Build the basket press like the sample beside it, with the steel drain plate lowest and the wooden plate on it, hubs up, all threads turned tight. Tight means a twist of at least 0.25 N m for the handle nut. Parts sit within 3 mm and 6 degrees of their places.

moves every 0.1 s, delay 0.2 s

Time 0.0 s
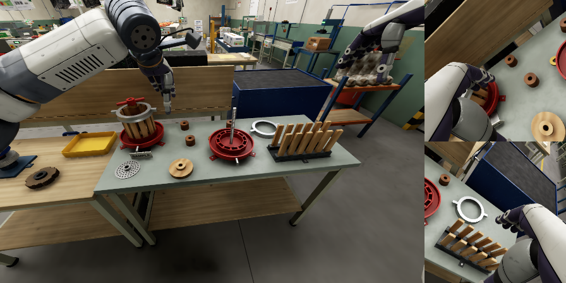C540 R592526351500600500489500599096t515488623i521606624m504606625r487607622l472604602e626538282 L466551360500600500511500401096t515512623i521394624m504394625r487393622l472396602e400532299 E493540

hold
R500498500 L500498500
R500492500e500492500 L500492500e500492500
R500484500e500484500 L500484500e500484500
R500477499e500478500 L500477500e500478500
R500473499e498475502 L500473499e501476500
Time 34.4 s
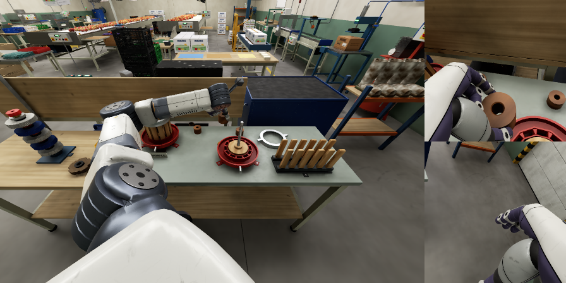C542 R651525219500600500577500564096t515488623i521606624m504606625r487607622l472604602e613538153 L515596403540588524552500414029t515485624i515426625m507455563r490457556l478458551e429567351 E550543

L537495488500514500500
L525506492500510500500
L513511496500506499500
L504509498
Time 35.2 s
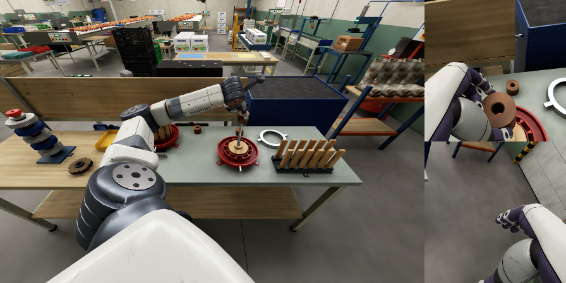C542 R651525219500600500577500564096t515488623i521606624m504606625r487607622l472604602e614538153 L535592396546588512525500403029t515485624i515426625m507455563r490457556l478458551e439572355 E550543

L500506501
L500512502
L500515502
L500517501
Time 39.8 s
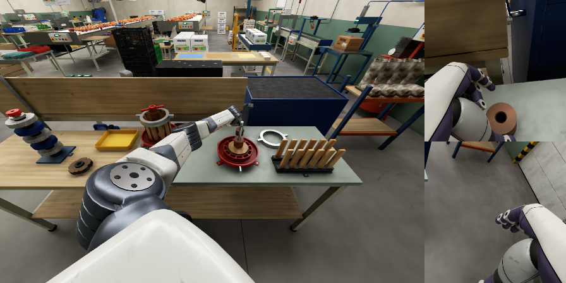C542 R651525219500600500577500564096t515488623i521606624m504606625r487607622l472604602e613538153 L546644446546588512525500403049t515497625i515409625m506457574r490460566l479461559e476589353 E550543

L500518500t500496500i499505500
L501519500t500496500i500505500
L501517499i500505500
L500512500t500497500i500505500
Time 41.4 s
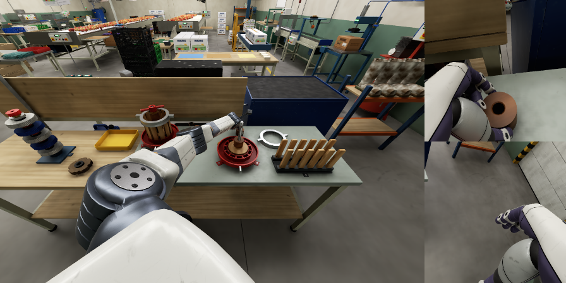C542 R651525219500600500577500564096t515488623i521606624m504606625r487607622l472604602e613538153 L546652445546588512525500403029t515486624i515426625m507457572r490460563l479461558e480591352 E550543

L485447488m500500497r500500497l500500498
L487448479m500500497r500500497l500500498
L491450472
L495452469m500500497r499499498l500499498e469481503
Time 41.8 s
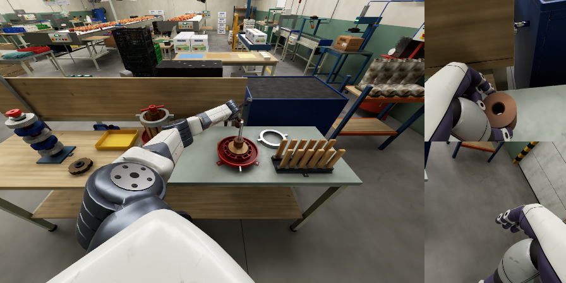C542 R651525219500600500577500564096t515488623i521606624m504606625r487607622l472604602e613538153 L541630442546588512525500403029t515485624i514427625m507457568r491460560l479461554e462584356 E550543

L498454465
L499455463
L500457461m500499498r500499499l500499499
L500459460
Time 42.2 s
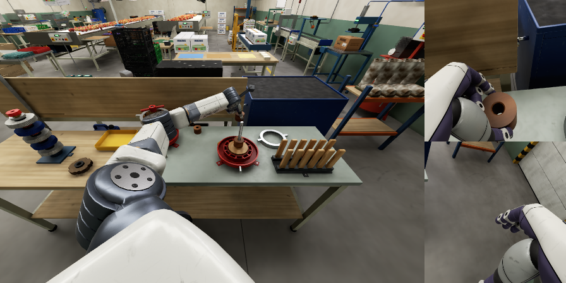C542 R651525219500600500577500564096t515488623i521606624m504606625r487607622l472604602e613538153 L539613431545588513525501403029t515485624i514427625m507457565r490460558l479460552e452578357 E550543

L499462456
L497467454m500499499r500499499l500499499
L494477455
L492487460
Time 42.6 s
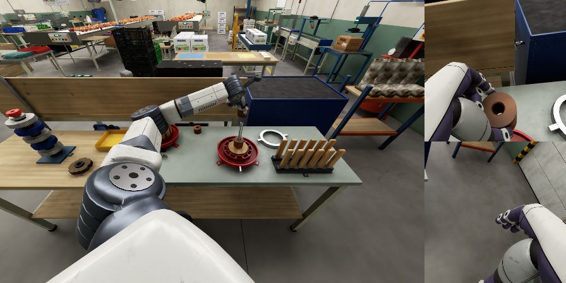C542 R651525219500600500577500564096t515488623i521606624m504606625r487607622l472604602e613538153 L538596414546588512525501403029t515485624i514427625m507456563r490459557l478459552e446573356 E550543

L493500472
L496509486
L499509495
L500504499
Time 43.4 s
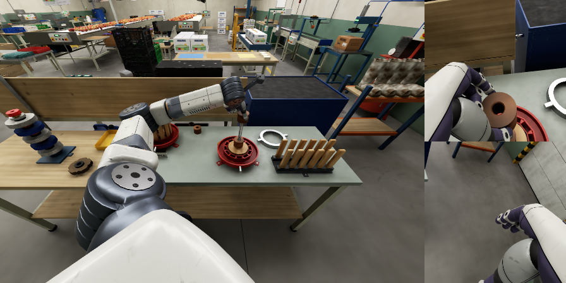C542 R651525219500600500577500564096t515488623i521606624m504606625r487607622l472604602e613538153 L535592396546588512525500403029t515485624i514427625m507455562r490458556l478458551e439571355 E550543

L500511501
L500516501
L500517500e497500499
L500524500t500479496r500499500
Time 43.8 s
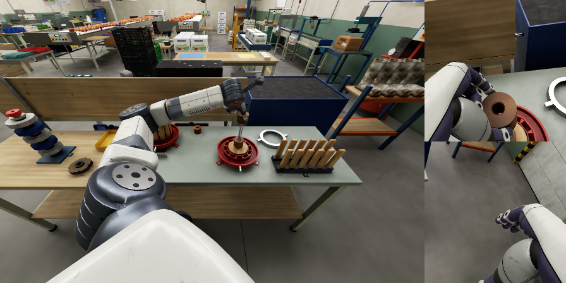C542 R651525219500600500577500564096t515488623i521606624m504606625r487607622l472604602e613538153 L535594397546588512525500403029t515485624i514427625m507455562r490458556l478458551e438572355 E550543

L499531500
L499539500
L500541500
L500536500
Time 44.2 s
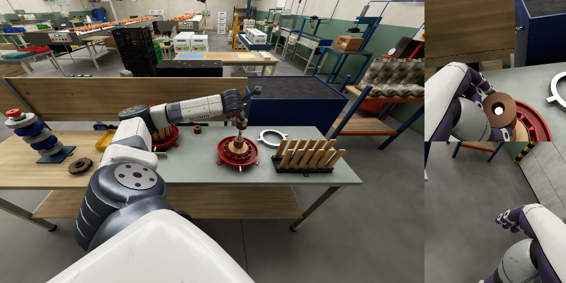C542 R651525219500600500577500564096t515488623i521606624m504606625r487607622l472604602e613538153 L535604397546588512525500403029t514485624i514427625m507455562r490457556l478458551e437573354 E550543

L500528500
L500520500
L500514499
L500508499
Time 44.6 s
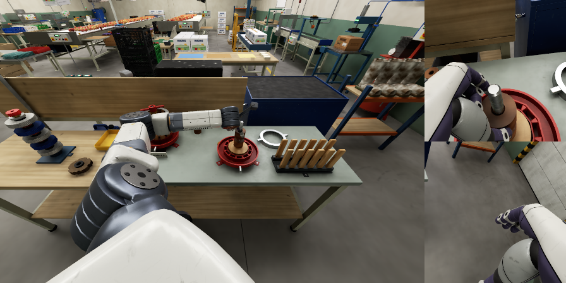C542 R651525219500600500577500564096t515488623i521606624m504606625r487607622l472604602e613538153 L535618397546588512525500403029t514485624i515427625m507455562r490457556l478458551e436577352 E550543

hold
hold
Lt502484498i503516497
L500499501t501495499i501505499
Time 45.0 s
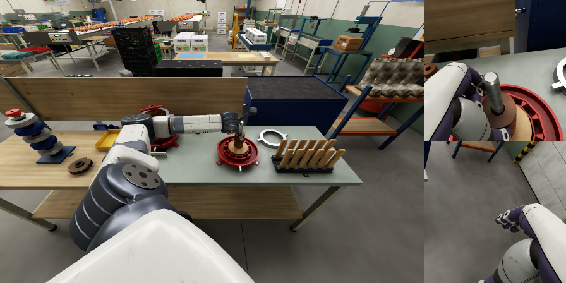C542 R651525219500600500577500564096t515488623i521606624m504606625r487607622l472604602e613538153 L535622397546588512525500403029t514485624i515427625m507455562r490457556l478458551e437578352 E550543

L500498501t500501500i500499500
L500496500t500503500i499497500
L500487500t500505500i499495500
L499477500500500501500t501514500i500483500m500501505r500501502l500502503
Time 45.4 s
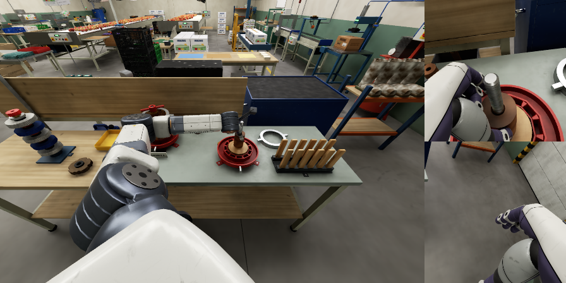C542 R651525219500600500577500564096t515488623i521606624m504606625r487607622l472604602e613538153 L535622397546588512525500403032t514487624i515425625m507455562r490457556l478458551e437578352 E550543

L495472498500501502500t501511500i500485500m500502507r500502506l500501503
L493471496499502504500t501506500i501490500m500501508r500501504l501502506
L497470496499503505500m500500506r500501503l500500504e502487504
L506470497499503506500t500499500m500500505r500500502l500500503
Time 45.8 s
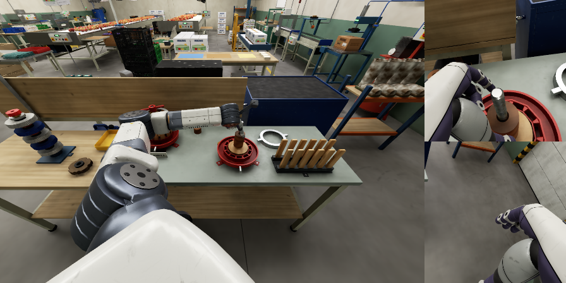C542 R651525219500600500577500564096t515488623i521606624m504606625r487607622l472604602e613538153 L533611396543590511524500403051t515499624i515409625m507457569r490459561l478460554e436575353 E550543

L521472498499504507500t500499500l500500502
L536475498499504508500r500500502
L546481498499504509500r500500502
L548488498499504509500l501500501
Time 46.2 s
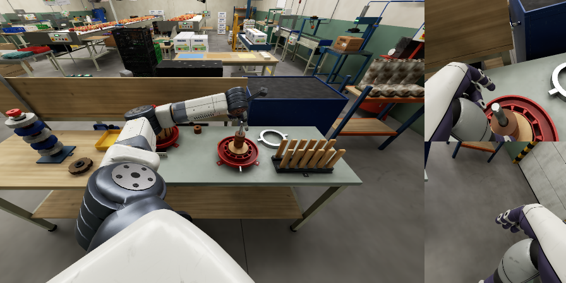C542 R651524219500600500577500564096t515488623i521606624m504606625r487607622l472604602e614538153 L540600395535593508518501402050t515498624i515409625m507457574r490459563l478460558e447574357 E550543

L532494498499503506500r500500502
Ll500501501
Ll500501501
Lr500501501
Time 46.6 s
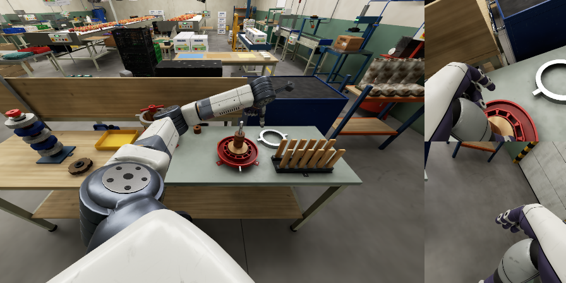C542 R651525219500600500577500564096t515488623i521606624m504606625r487607622l472604602e613538153 L553596394526596505514501401050t515498624i515409625m507457574r490459565l479460559e463575359 E550543

hold
hold
hold
L501500500
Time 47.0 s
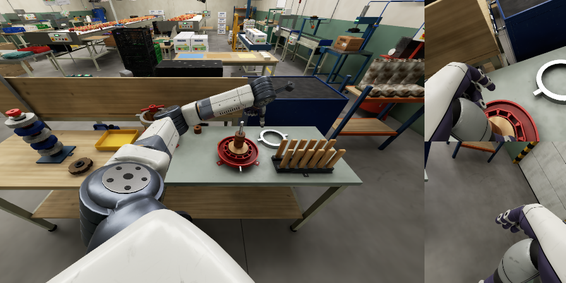C542 R651524219500600500577500564096t515488623i521606624m504606625r487607622l472604602e614538153 L553596394527596505514501401050t515498624i515409625m507457574r490460566l479461560e464575358 E550543

hold
hold
L500501500
hold
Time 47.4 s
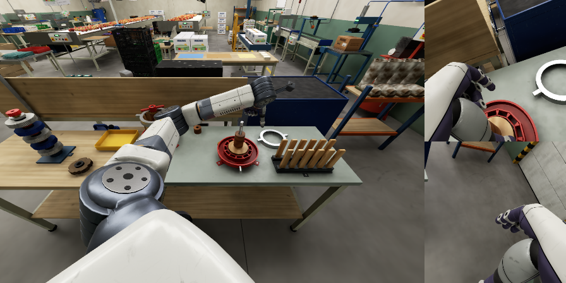C542 R651525219500600500577500564096t515488623i521606624m504606625r487607622l472604602e614538153 L553596394527596505514501401050t515498624i515409625m507457574r490460566l479461560e464575359 E550543

hold
L521502496500502504500t500487500i500512500
L542506493499504508500
L554512490499506510500t500488500i500511500e558497495
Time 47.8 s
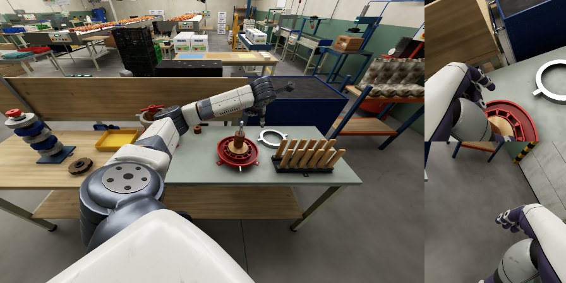C542 R651525219500600500577500564096t515488623i521606624m504606625r487607622l472604602e613538153 L553597394526596505514502401050t515497624i515409625m507457574r490460566l479461560e464576359 E550543

L553516490499505510500t500490500i500512500e555497491
L550519490499505509500t500491500i500512500e555498487
L546521492499505509500t500491500i500505500e553497484
L540524495499505508500t500502500i500502500
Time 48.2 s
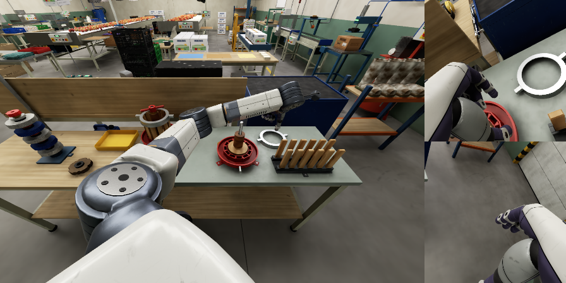C542 R651525219500600500577500564096t515488623i521606624m504606625r487607622l472604602e613538153 L574602390513599502507501400026t515482624i515426626m507457574r490460566l479461560e485575356 E550543

L534526497500504507500t501497499i501507498r500500499l500500499
L521526498500502505500t500497500i500503500r499500500l501500500
L509522499500501503500t500493499i500506499
L501514501t501487497i501510497m500500497r500499498l500499498
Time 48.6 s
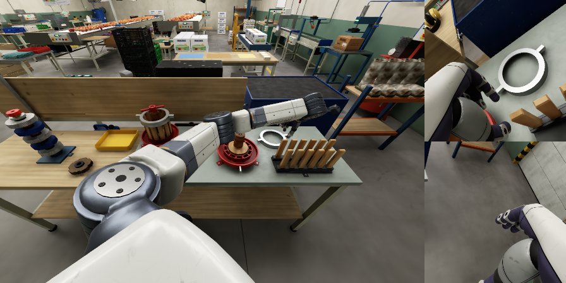C542 R651525219500600500577500564096t515488623i521606624m504606625r487607622l472604602e613538153 L590612388501600500500500400018t515478624i516433625m507457574r490460565l478461559e505574349 E550543

Lt500498500i500502500m499500500r500499500l500499500
Lt500503501i499495501r500500501l500500501
Lm500500502l500500501
Ll500501501
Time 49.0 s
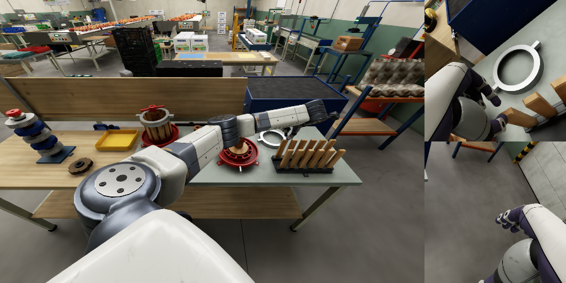C542 R651525219500600500577500564096t515488623i521606624m504606625r487607622l472604602e614538153 L591617388500600500500500400009t515471623i516437625m506457573r490460565l479460559e509576347 E550543

hold
L499500500
L498500500
hold
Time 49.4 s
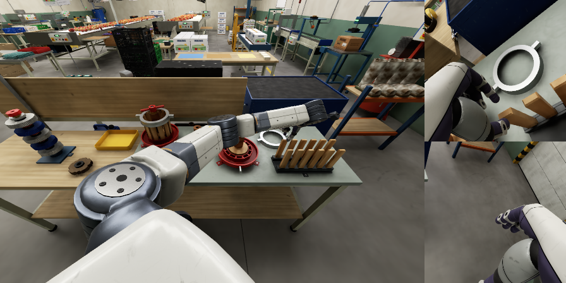C542 R651525219500600500577500564096t515488623i521606624m504606625r487607622l472604602e613538153 L591617388500600500500500400014t515474624i515432625m506457574r490460566l478461560e509576347 E550543

hold
hold
L501509499t500495500i500504500
L501519499
L500523499i500504500
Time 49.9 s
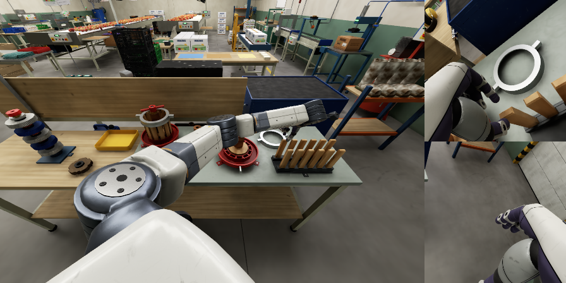C542 R651525219500600500577500564096t515488623i521606624m504606625r487607622l472604602e613538153 L590617388500600500500500400015t515474624i515432625m506457574r490460566l478461560e508576347 E550543

L500519500t500496500i500504500
L500511500t500497500i501504500
Lt500496500i501504500
Lt500496500i501504500
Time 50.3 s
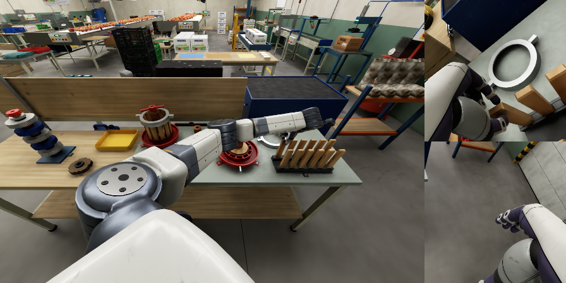C542 R651525219500600500577500564096t515488623i521606624m504606625r487607622l472604602e613538153 L590625387500600500500500400007t515469624i515437625m506457574r490460566l478461560e508580345 E550543

Lt500496500i500504500
Lt500498500
L500498500t500495498i500506498m500500499r500500499l501500499
L500488500t501488495i502512495m500500497r500500497l501500497
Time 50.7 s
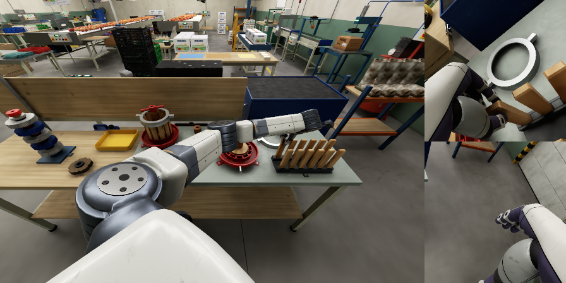C542 R651525219500600500577500564096t515488623i521606624m504606625r487607622l472604602e613538153 L590626387500600500500500400002t515465625i516441626m506457574r490460566l478461560e508580345 E550543

L500476500500501500500t502483494i503516494
L497470501500506500500i503514494m500500497r500500497l501500497e491487509
L493471501500512500500i502515494m500500497r500500497l501499497e483489513
L488476504500516500500i502515494m500500497e474492515
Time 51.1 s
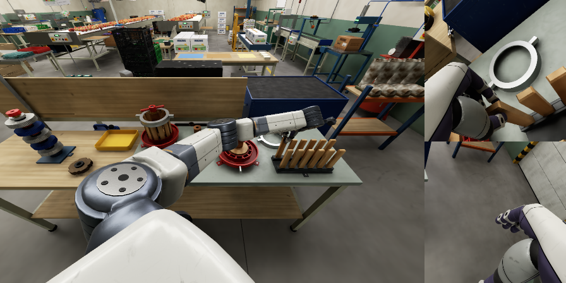C542 R651525219500600500577500564096t515488623i521606624m504606625r487607622l472604602e613538153 L590621387500600500499500400000t515464624i516443625m507456572r490460564l479461558e508578346 E550543

L483482506499518500500m500500497r500500497l500500498e468496515
L479486508499519500500m500500497r500500497l500500498e464497515
L478489509500519500500e463498513
L477491511500519500500m500500497r500499497l500499498e464496512
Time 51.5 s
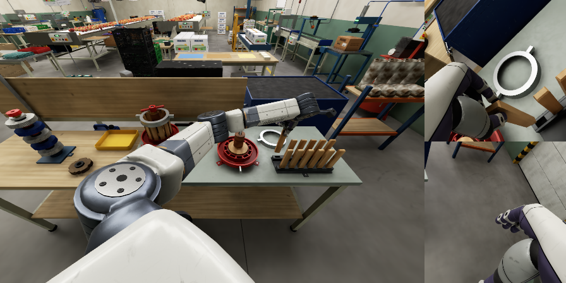C542 R651525219500600500577500564096t515488623i521606624m504606625r487607622l472604602e613538153 L586611389500600500478500402000t515464624i516443625m507456568r490460561l479460555e498575352 E550543

L477492512500519500500
L477492513500519499500
L477493513499519500500m500499498r500499499l500499499
L477494514499519500500
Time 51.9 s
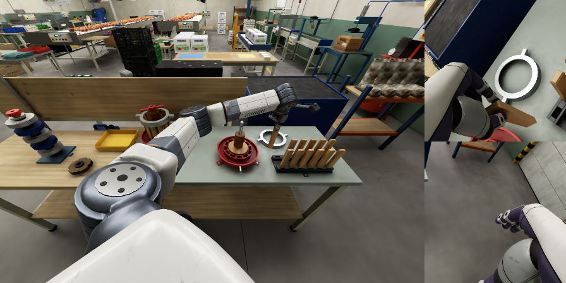C542 R651525219500600500577500564096t515488623i521606624m504606625r487607622l472604602e613538153 L576607393500600500452500412000t515464624i516443625m507456565r490460557l479460552e484573357 E550543

L478494514500519500500
L478495513500519500500r499498499l500499499
L477494513500519500500
L477495513500519500500
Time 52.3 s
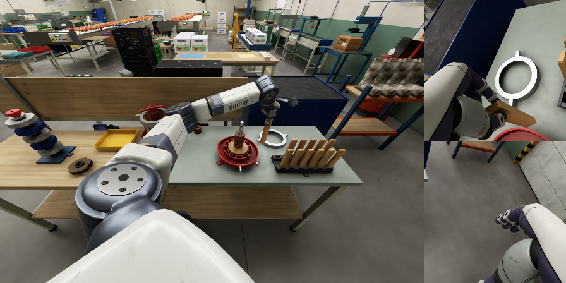C542 R651525219500600500577500564096t515488623i521606624m504606625r487607622l472604602e613538153 L566604399500600500428500431000t515464624i516442625m507455563r490459557l478459551e469572359 E550543

L476495514500519500500
L476496513500519500500
L476496512500519500500
L476497510500519500500
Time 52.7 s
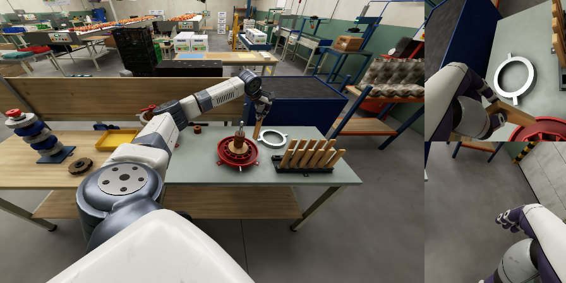C542 R651525219500600500577500564096t515488623i521606624m504606625r487607622l472604602e613538153 L556602405500600500412500453000t515464624i516442625m507455563r490457556l478458551e462571360 E550543

L475497510500519500500
L475498509500520500500
L474498507500520500500
L474499504500519500500
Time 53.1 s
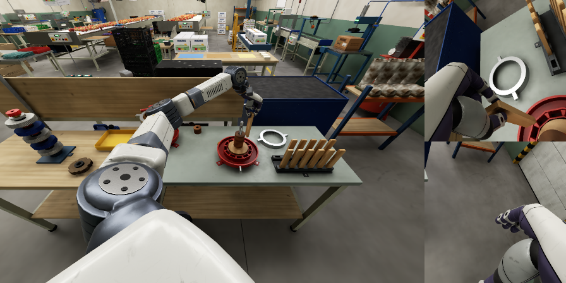C542 R651525219500600500577500564096t515488623i521606624m504606625r487607622l472604602e613538153 L547600409500600500403500475000t515464624i516442625m507455563r490457556l478458551e459570359 E550543

L473500502500519500500
L474503499500519500500
L474504496500519500500e492496500
L475507493500520501500
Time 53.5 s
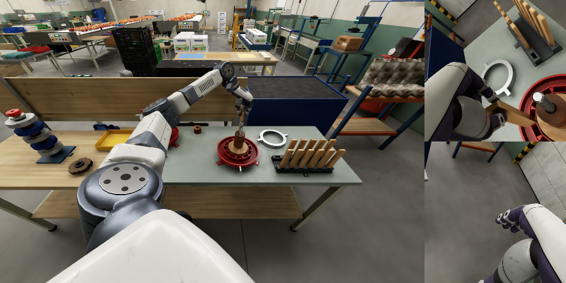C542 R651525219500600500577500564096t515488623i521606624m504606625r487607622l472604602e613538153 L536600411500600500400500503000t515464624i516442625m507455563r490457556l478458551e456569359 E550543

L476508491500519501500
L480512488499519500500
L484515489499518500500
L490517492500514500500
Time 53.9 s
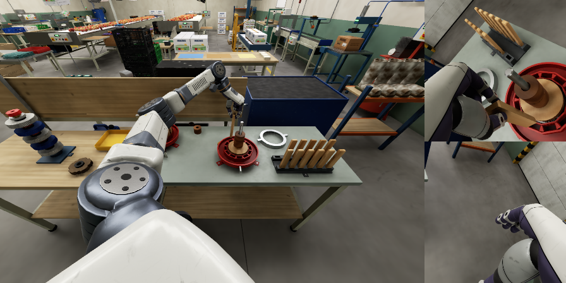C542 R651525219500600500577500564096t515488623i521606624m504606625r487607622l472604602e613538153 L526603409500600500405500530000t515464624i516442625m507455563r490457556l478458551e453569359 E550543

L495516495500509500500
L499510498500505501500
hold
hold
